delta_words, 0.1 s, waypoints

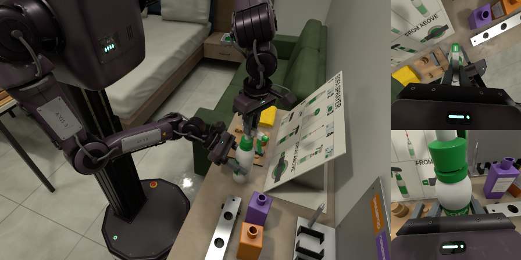R 145 602 487, 82 43 -39, -43 -1 -90, 59. L 140 447 489, 0 100 -1, -82 0 -57, 15. Base. Camera 1522, -3 67 74, 100 4 0

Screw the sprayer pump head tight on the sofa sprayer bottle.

R right 1 ccw 2 close 10 L left 1 down 1 cw 2 open 23 B500500500
